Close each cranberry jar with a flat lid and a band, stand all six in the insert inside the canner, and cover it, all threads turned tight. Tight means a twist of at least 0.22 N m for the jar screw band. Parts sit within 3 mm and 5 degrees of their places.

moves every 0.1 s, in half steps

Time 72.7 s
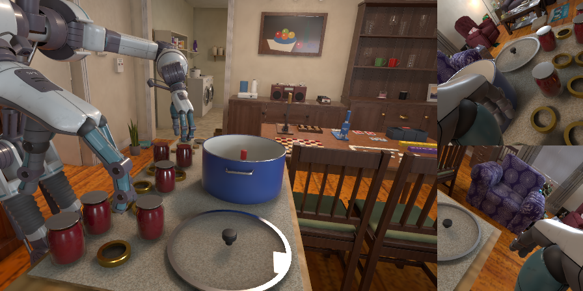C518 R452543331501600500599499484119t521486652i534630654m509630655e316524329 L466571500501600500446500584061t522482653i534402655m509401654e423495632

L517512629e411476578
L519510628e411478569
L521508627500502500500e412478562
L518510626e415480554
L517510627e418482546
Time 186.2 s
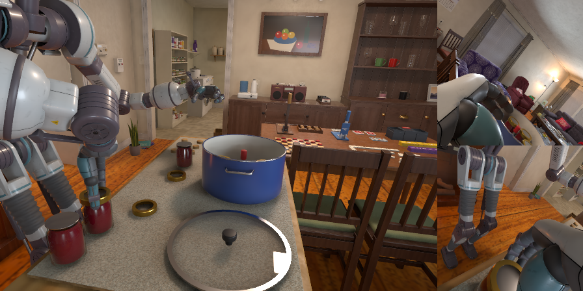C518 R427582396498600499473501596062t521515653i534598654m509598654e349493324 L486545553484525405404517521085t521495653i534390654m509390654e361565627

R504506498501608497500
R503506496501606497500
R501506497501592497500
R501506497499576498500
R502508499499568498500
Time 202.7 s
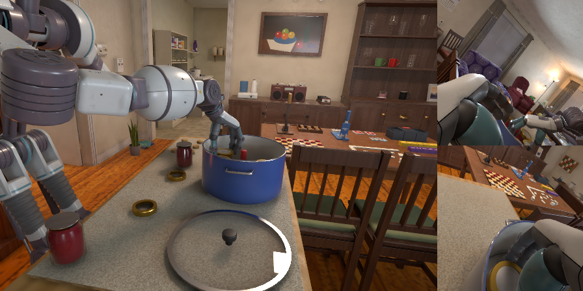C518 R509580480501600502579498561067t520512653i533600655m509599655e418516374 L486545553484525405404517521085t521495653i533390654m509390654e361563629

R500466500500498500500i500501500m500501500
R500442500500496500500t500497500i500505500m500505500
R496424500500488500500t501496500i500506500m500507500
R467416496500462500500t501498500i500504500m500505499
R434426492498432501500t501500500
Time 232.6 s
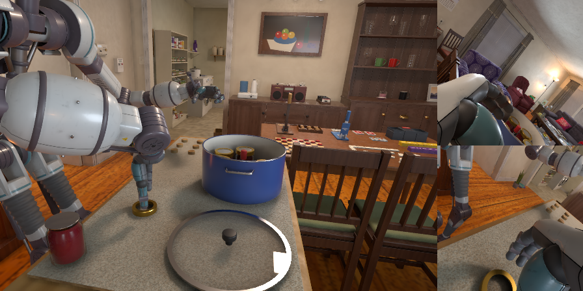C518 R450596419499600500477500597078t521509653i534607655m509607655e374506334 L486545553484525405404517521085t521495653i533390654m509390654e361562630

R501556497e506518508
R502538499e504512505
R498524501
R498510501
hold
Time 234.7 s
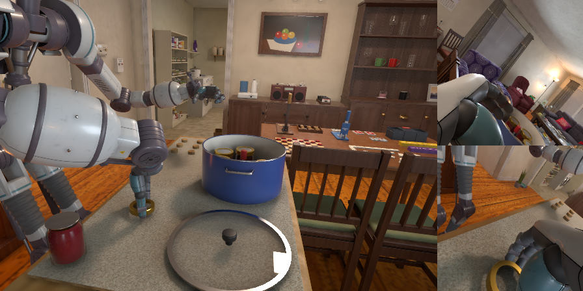C518 R448600416500600500474500597065t521515653i534601655m509600655e374508334 L487545553484525405404517521085t521495653i533390654m509390654e361562631

R457436428500466500500
R449424416500444500500e467458478
R446418411501432502500e476454483
R445420409499428503500e477458484
R445420409499426503500e473462486
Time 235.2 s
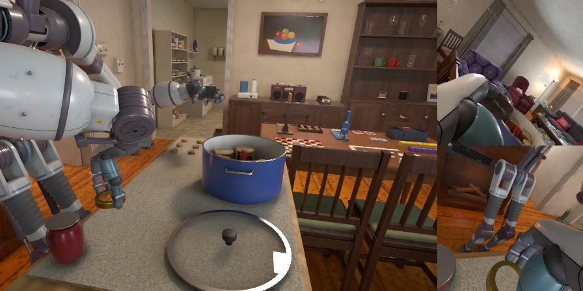C518 R434580393501600501429501570065t521514653i534600655m509600654e364497328 L487545553484525405404517521085t521495653i533390654m509390654e361562630

R446420411497430504500e472464487
R453428420497444504500
R461448437497462504500
R480470463497480504500
R494488487
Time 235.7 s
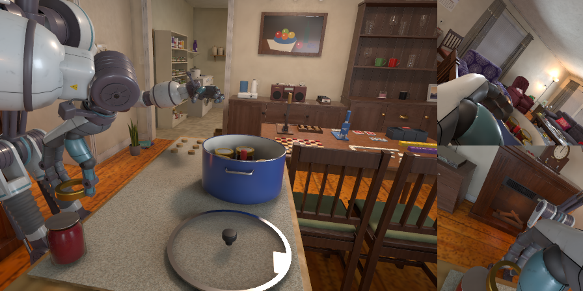C518 R424567378501600500408501540065t521514653i534600655m509600654e355490325 L486545553484525405404517521085t521495653i533390654m509390654e361562630

hold
hold
R489522477495500498500
R478544455491500495500
R478556459492500497500
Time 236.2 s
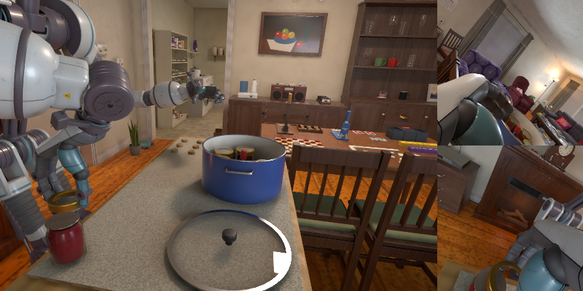C518 R422572372502600496408503540065t521514653i534600655m509600654e352491324 L486545553484525405404517521085t521495653i533390654m509390654e361562630

R487550477
R497538493
R500526500
R501520502
R501518502
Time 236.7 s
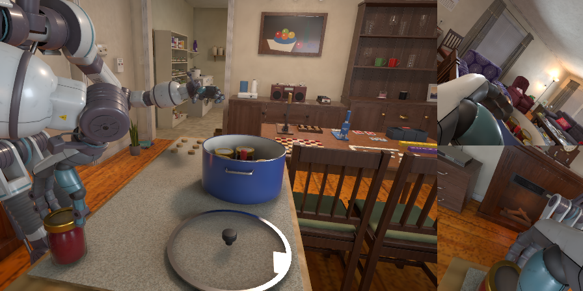C518 R421580370501600495408503539065t521514654i534601655m509599654e352494324 L487545553484525405404517521085t521495653i533390654m509390654e361562630

R500512500
hold
hold
hold
R500504500500526500500t500511499i499495500e489492496
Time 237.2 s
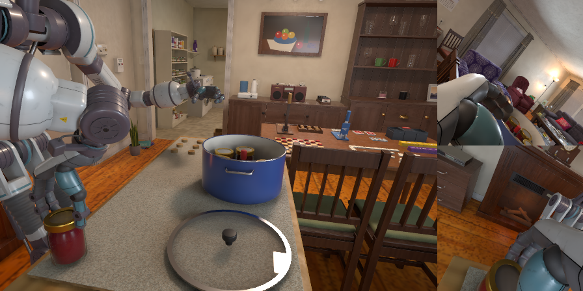C518 R421581370502600495408504539065t521514654i534601655m509599654e352494325 L486545553484525405404517521085t521495653i533390654m509390654e361562630

R502504499500554500500t501521497i499490499m500492499
R502504499500582500500t502532494i499485498m500487497
R502504499500598500500t502532494i499483498m500486497
R504504498499606498500t502534494i498482498m500485497
R504504498499608498500
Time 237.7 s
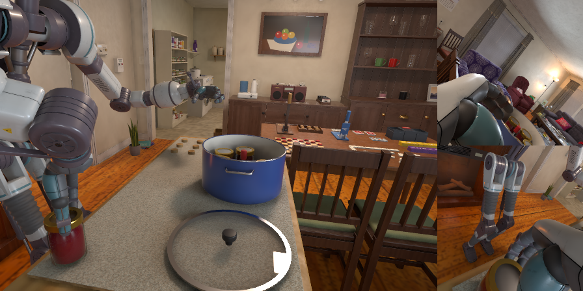C518 R422582370497600494457504590062t520516653i535600655m509598654e339492322 L486545553484525405404517521085t521495653i533390654m509390654e361562630

R503504496501610497500
R503506496501610497500t503534493
R503506496501606497500
R500506496501600497500
R500506496501588497500
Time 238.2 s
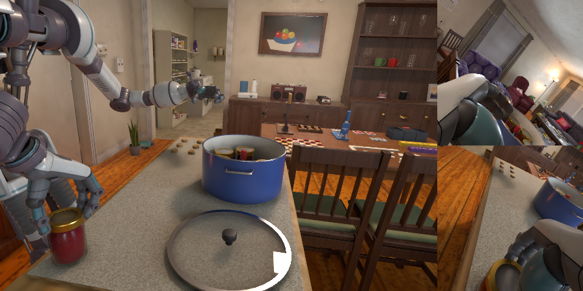C518 R422582369493600499556505583062t520516653i534600655m509598654e316485321 L486545553484525405404517521085t521495653i533390654m509390654e361562630

R501506497499574498500
R501506497499566498500
R499506498499562498500e461490506 Le500502500
R498506496499558498500
R501506497499554498500
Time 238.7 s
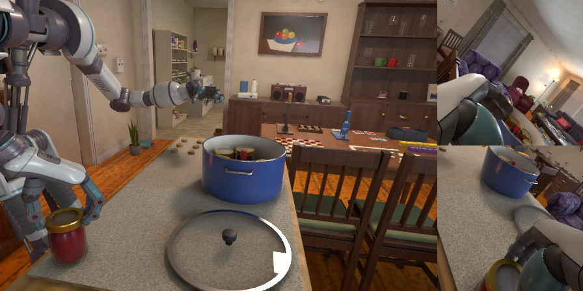C518 R422582369494600503592504539062t520516653i534600655m509598654e305481322 L486545553484525405404517521085t521495653i533390654m509390654e361562630

R499508498500554500500t504534493
R499508498498554501500
R499506498498556501500
R501506497498556501500
R501506497497558499500
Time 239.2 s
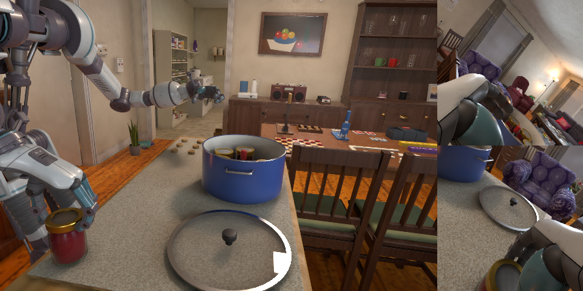C518 R422582369496600505600504491062t521516653i534599655m509598654e302480323 L486545553484525405404517521085t521495653i533390654m509390654e361562630

R498508496497564499500
R499506498498574501500
R499506498498582501500
R499506498498592501500
R499506498498602501500
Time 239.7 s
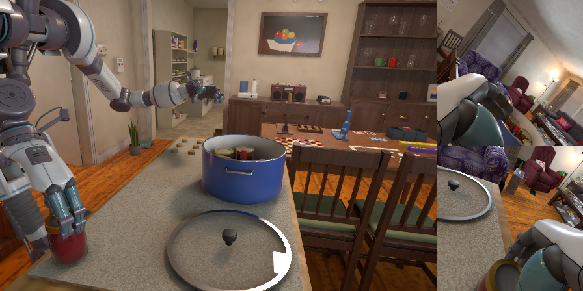C518 R421582369501600507568504427062t521516653i534600655m509598654e312484321 L486545553484525405404517521085t521495653i533390654m509390654e361562630

R498508501498608501500e618540497
R496508502497608504500e625538502
R497506499495592504500e613532508
R498506501497574504500t504534494m499486497
R497506499497544504500
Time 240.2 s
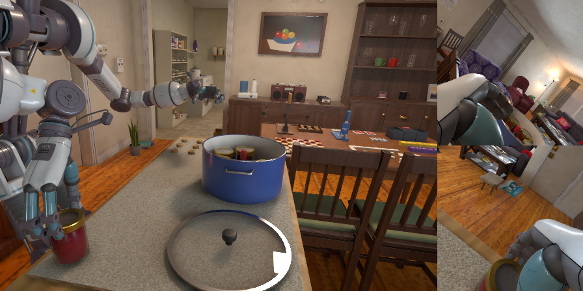C518 R421582369506600504494505400062t521516653i534600655m509598654e337492322 L487545553484525405404517521085t521495653i533390654m509390654e361562630

hold
R496506497499504503500
hold
hold
R513492527501498502500 Lt500501500i500499500m500499500
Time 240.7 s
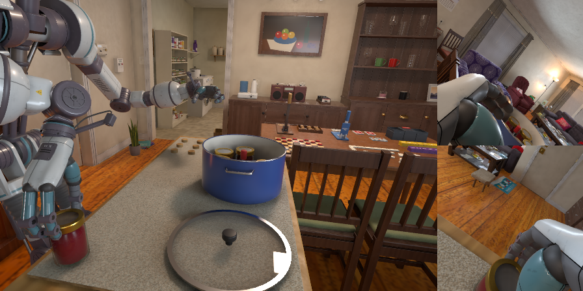C518 R421582369505600503491504400062t522516653i534600655m509598654e340493322 L486545553484525405404517521085t521495653i533389654m509390654e361562630

R529478557500488500500 Lt500502500i500498500m500498500
R547462584500458496500e554502510
R553452597501428493500e534490506
R551446602500406491500e509486500
R549448598500398487500e488484497
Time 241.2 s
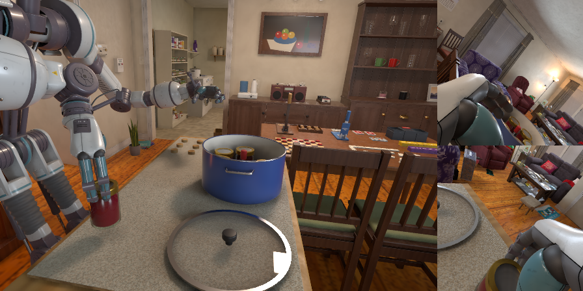C518 R433572393507600506545502411062t522516653i534600655m508598654e350493324 L487545553484525405404517521088t521496653i533388654m510388654e362562630

R553448597499396485500e482482495
R553450597499396483500e477484493 L498500492
R554452598499396483500e481482493 L504504463501506502500
R554452598499396480500t501533494e488480497 L510504429504516503500
R556450598499396480500e502482499 L517504397507528505500
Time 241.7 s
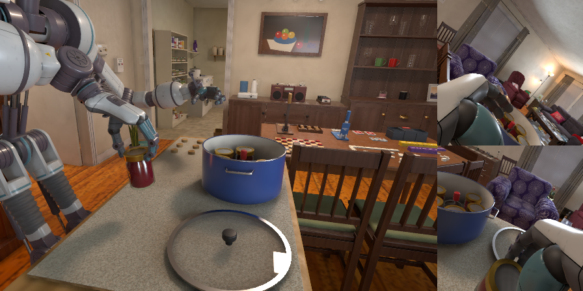C518 R448560419512599511598490485062t522516653i534600655m508598654e349489323 L487545542476526407405515529088t521496653i533388654m510388654e366562629

R552452595497400479500e520482504 L519504378509536509500
R548456586497410479500e535480508 L517504379509536509500
R544458579498418481500e548474512 L516500390508534507500
R537464573497426484500e559468516 L512506401508532507500
R534466566498436486500 L510502415507526505500
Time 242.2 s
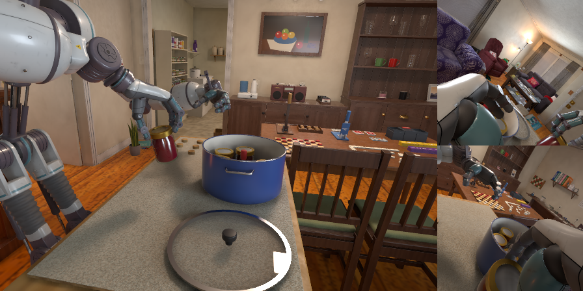C518 R459550441516597515579478557062t521516653i534600655m508598654e361483326 L490546513446529421419506558088t521496653i533388654m510388654e395561616

R529468557498444487500 L509500427506522504500
R527472551498448487500 L507502430506520504500
R526472550498450486500 L504502429506520504500
R529472551496450487500 L498506430506520504500
R528472553494450487500e563522530 L493508430504520505500
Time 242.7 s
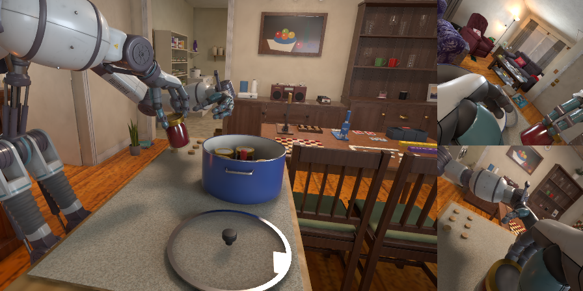C518 R467543455519596519541475587062t521516653i534600655m508598654e377475333 L490547495430531435432499573088t521496653i533388654m510388654e411560602

R527472556494450487500e561554531 L491508431504520505500
R527474556497452488500 L479514428504518505500
R532464562497462488500 L451518421504512503500
R528468560498474492500 L433526425
R514482538498488496500 L444522452
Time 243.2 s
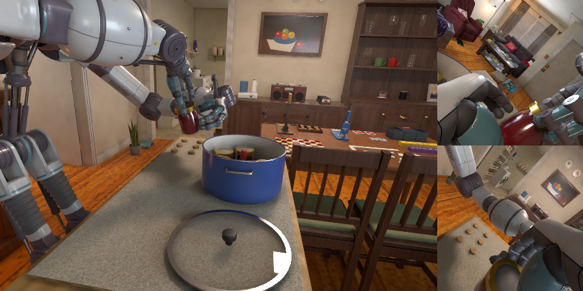C518 R474537469521595522509476597062t521516653i534600655m508598654e395483343 L481551478422530444441495580088t521496653i533388654m510388654e416563590

L467510478
hold
R498498496502500499500 L496502497500500500500
hold
hold
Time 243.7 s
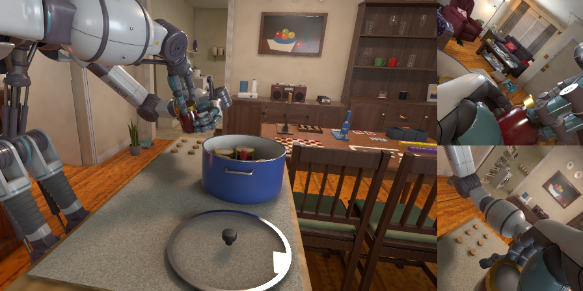C518 R474537470521595522507476597062t521516653i534600655m508598654e396483344 L477553475423530444440495580088t521496653i533388654m510388654e414565590

hold
hold
R497496499 L498498501
R497496499
hold
hold
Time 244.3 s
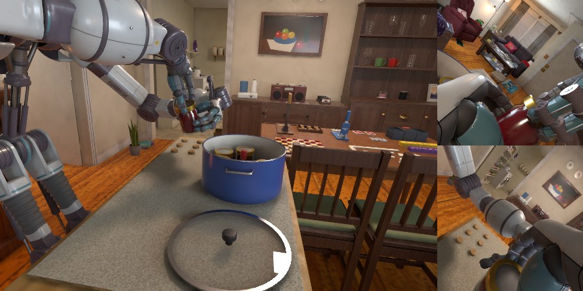C518 R474536470521595522507476597062t521516653i534600655m508598654e396483344 L477553475423530444440495580088t521496653i533388654m510388654e414565590

R498498501495476494500 L493502495t500498500i500502500m500501500
R498498501487452486500e530512526 L482506486501500497500t500495500i500506500m500505500
R499498503482428482500 L478510482t500495500
R499496503479412479500e563504554 L481508483503500496500t500495500i501506500m500505500
R497500504476404478500 L481512483t500495500i501506500m500505500
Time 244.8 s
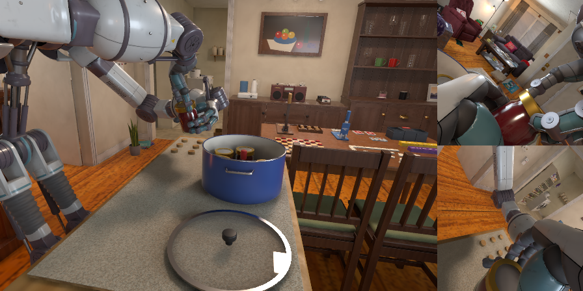C518 R474536470523595521468487594062t521516653i534600655m508598654e405486351 L473554472423532444440496580079t521492653i533393654m509392654e412566590

R497498504475404476500e571482570 L481508483i500506500m500505500
R495494504475404476500 L482504486501500497500t500496500i500506500m500505500
R495496503474404477500e563466572 L485504492t500496500i500505500m500505500
R494500501474404477500e557464568 L491504495t500495500i500505500m500505500
R497500499473404475500 Lt500496500i500505500m500505500
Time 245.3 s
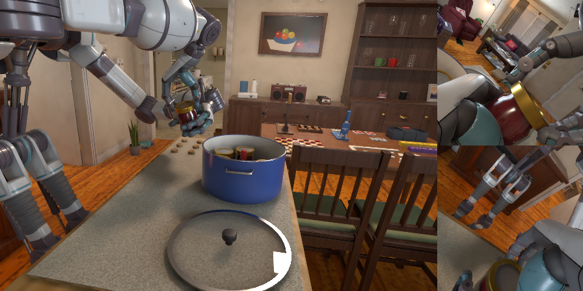C518 R473537471526594522406520526062t521516653i534600655m508598654e421481368 L469556468423533445440495580064t521485653i534402654m509400654e411568590

R497498499473404475500e538460557 Lt500496500i500505500m500505500
R496498497474406477500 Lt500496500i500505500m500505500
R496496497477420480500e519464535 Lt500496500i500504500m500505500
R496498497483438484500 Lt500496500i500504500m500505500
R499498498489464490500 Lt500496500i500504500m500505500
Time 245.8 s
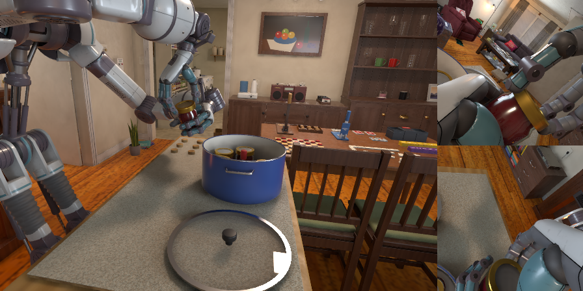C518 R472536471527593523420535451062t521516653i534600655m508598654e427473378 L469556468424533445440496580051t521479653i534409654m509408654e411567590

Lt500496500i500504500m500505500
Lt500496500i500504500m500505500
Lt500496500i500504500m500505500
R497496499 Lt500501500i500504500m500505500
R497496499 Lt500501500i500499500m500505500
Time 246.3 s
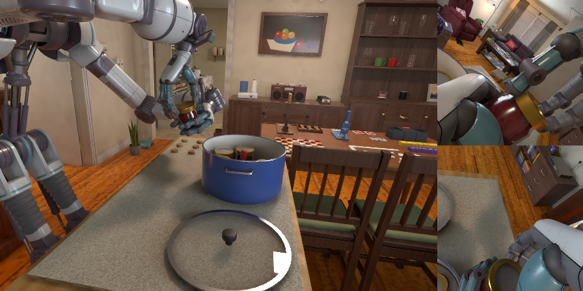C518 R472537470527594522424535445062t521516653i534600655m508598654e428472379 L469556468424533445440496580041t521476653i534414654m509416654e411567590

Lm500505500
Lm500505500
L500500500m500505500
Lm500505500
Lm500505500
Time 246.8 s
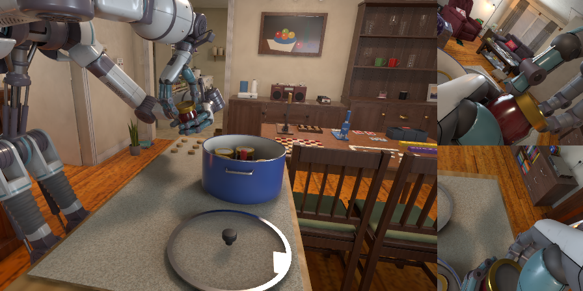C518 R472537470527594522424535445062t521516653i534600655m508598654e427472379 L469556468424534445440496580039t521477653i534413654m509423654e411567590

Lm500505500
Lm500505500
R500498500502504499500 Lm500505500
R500498500506524504500 L500500500500496500500t500495500m500500499
R501496502512546512500e493512486 L502500499499492498500t500490499i500503500m499501499
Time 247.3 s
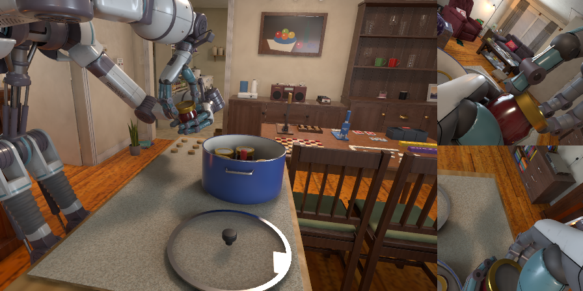C518 R472537470528594522420535452062t521516653i534600655m508598654e427473378 L469556468424533444440496580036t521477653i534413654m509429655e410567590

R501498502518570518500 L501500497496488497500t501487498i499505499m499503498
R501498502521586521500e478530464 L501500497496486495500t501489498
R501498502525592524500e468532451 L501500497496484495500m500505498
R501494502526594523500 L503498496496484497500
R500498500526594523500e452536437 L503500496496486497500
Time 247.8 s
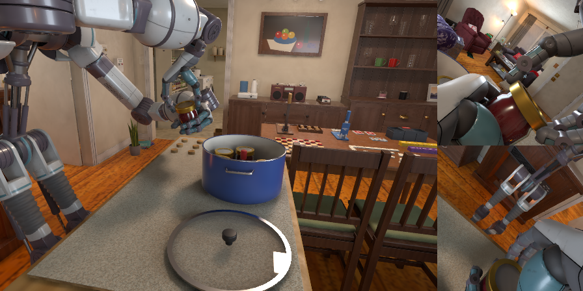C518 R473537471526595519406520527062t521516653i534600655m508598654e421480369 L470556467433534434430500571029t521472652i533416654m509429653e405570593

R500498500526594523500e446530433 L503498496496486497500
R500498500526594523500 L503498496496484497500
R500498500526596523500e431522431 L503500496496484497500
R499498498526596523500e428512433 L503498496496484495500
R499496498528592522500e430500436 L504498498496486495500
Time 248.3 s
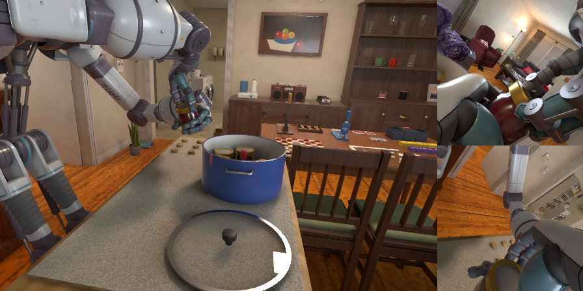C518 R474537470523596518452495588062t520516653i534600655m508598654e406485352 L471556466443533425421505562029t521472652i533416654m509430653e398573595

R497500499525582519500 L501500497496488497500e484506512
R499498498521574516500 L502500499499488498500
R500496500519566513500 L502496499499490498500
R497502499517556512500 L502502499499490498500
R497500499514548511500e477466484 L501500497497492499500
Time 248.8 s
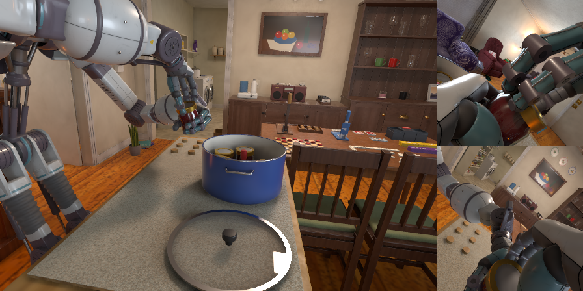C518 R474537470520596522526474593062t520516653i534600655m508598654e394480342 L472556466453533418415508552029t521472652i533416654m509430653e394575598

R497496499513546509500e481478489 L501498497498492496500
R496498500511546510500e481518487 L502498499498494496500
R496500500511548510500e481564489 L500502500499492498500
R497500499513550509500 L502500499497492499500
R497498499513552509500 L502498499497492499500
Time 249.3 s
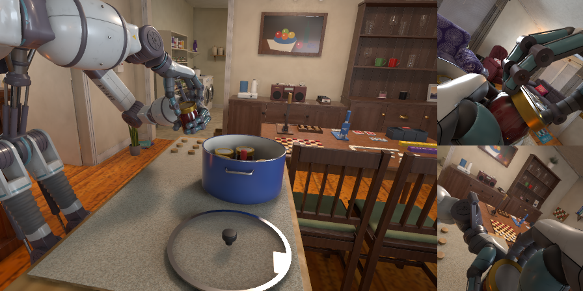C518 R474537469519595524565469569062t520516653i534600655m508598654e389487339 L473556465460532414412511545029t521472652i533416654m509430653e391576598

R497498499514558511500 L502498499499490498500
R498498501516568515500 L502500499498488496500
R497500499517574516500 L502500499496488497500
R496498500520582519500e542548537 L504498500496488497500
R497498499521590521500t507533494i497482497m500485497 L504498500496486497500
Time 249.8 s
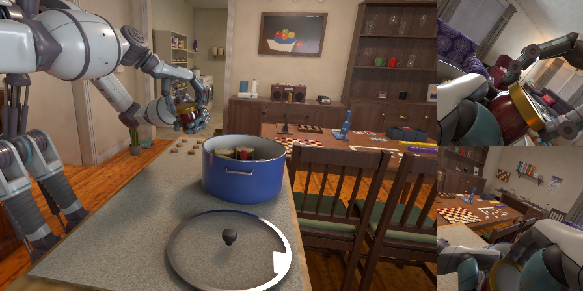C518 R474537469520594527594474521062t517517653i535599655m509599654e393501344 L474556465468530410408514538029t521471652i533415654m509430653e387578598

R496500500518584518500e566532559 L504498503496484495500
R494498501512566516500t509533494 L504496503496488495500
R496496500505540511500 L501496502498492496500
L500502500
Rt510533494 Li500503500m500501500
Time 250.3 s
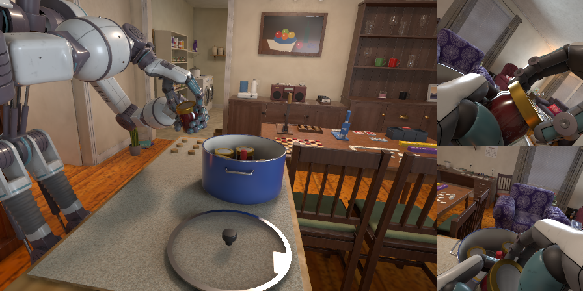C518 R473538469523593528593487465062t517517653i534599655m509599655e403506353 L475555465477529407406517529028t522471652i533415654m509431653e383580597

hold
Lt500494500i500502500
L502502504t500498500i500501500
R497496499 Lt500500499i500500499m500500499
R497494499501504502500 L501504502t500500499i500499500
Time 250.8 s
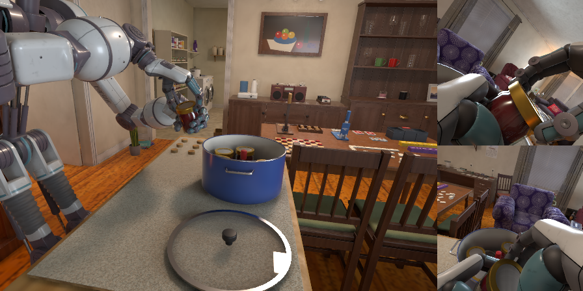C518 R473538469523594527593487465062t519516653i534600655m509599655e403506354 L475555465477529407406517529030t521473653i533415654m509430653e383580598

R496490497 L501506502t500499500m500499500
R493478495 L501508502t500500501i500498500m500499500
R489462492 L503508501t500501500i500497500m500497500
R485442487e497464488 L504512503t499505500i500492500m500490500
R483428484e498454486 L503516505t499510500i500489501m500483501
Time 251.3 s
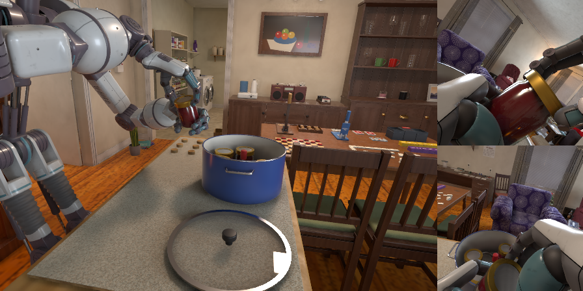C518 R472533468523594527592488464062t524516653i533600655m509597655e403503352 L476557465478529407406517528035t522475652i533412654m509428653e382580598

R498408486e503448492 L502514504t499514500i500487500m500479501
R520402491t502534493m500488497e512448503 L503510505t500513501i500488501m500478501
R564432500e527462518 L510496531t500511500i500488500m500481500
R600482510499502503500e539488535 L516488566t500510500i500489500m500485500
R620520516497510508500e555504554 L522478598t500507500i500492500m500490500
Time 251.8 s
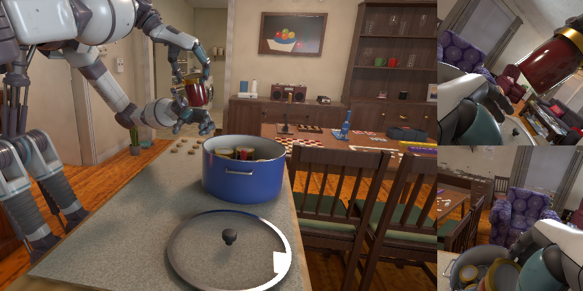C518 R482514465522594526592489463062t524516653i533600655m508597654e408493355 L477558472478529407406517528080t521494653i533391655m509395654e381578602

R622528519496520511500t501534493e565502571 L524468619498498501500t500503500i500496500
R618540519494528512500e570504582 L518472631i501500500
R615542518493530512500e570502591 L514474631498498501500t500498500i500502500
R614542516493530512500e566500597 L511478630496496502500t501497500i500502500
R616544515493530512500e563498603 L509480631496496500500
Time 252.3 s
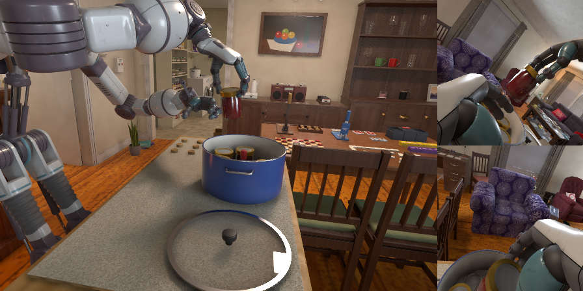C518 R513524470514597518583499444062t523516653i533600655m508598654e426493377 L483551505480528406405517525086t521496653i534389655m509390654e373569619

R614552516490532511500t501534493m500487497e560502611 L509482631497496499500
R612556517489532510500e556504617 L509482631498498501500
R603566517489530510500e549508621 L510482633496498502500
R591578514489530510500e540514625 L509482631496496502500
R562596510488532508500e528526615 L508484614
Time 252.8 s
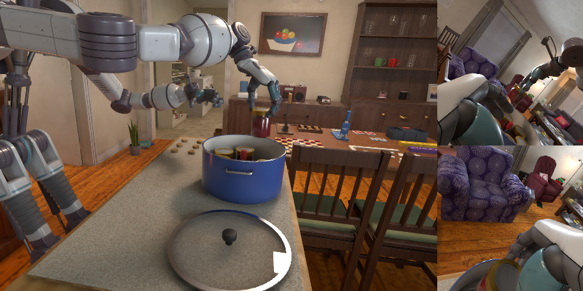C518 R541541473504600508564503423062t521516653i533600655m508598655e439495407 L485546540483526405404517521084t522494653i534390655m509390654e363563629

R532610507487530506500e516538599 L506486592
R510606502489522505500e507544570 L503492552500500500500
R503582501494514501500e501538544 L501496517
R499548498e499524521
Re500510504 L498500496
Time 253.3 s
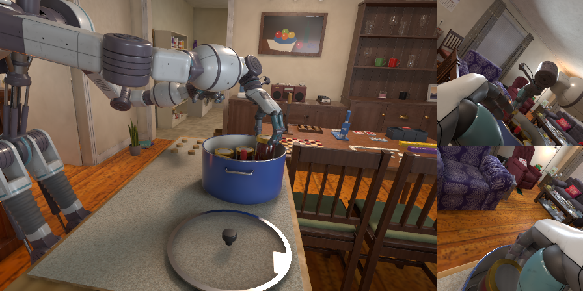C518 R545564474500600501550501413062t521516653i533600655m508598655e441504424 L487545553484525405404517521084t522494653i534390655m509390654e361561632

R500496500499500498500
Rt501533494i499482497m501486497
hold
hold
R499498498
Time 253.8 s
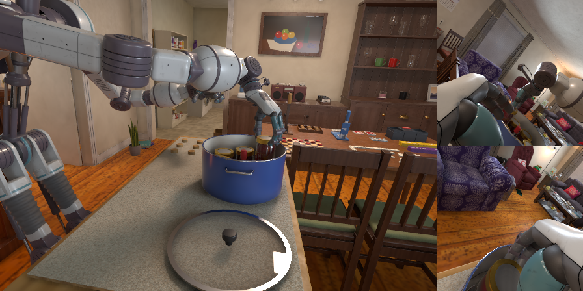C518 R545564474501600500550500413062t520516653i534600655m509598655e441504424 L486545553484525405404517521084t522494653i534390655m509390654e361561632

L499500498
L499500498
R498496501
hold
hold
R498530501502500499500
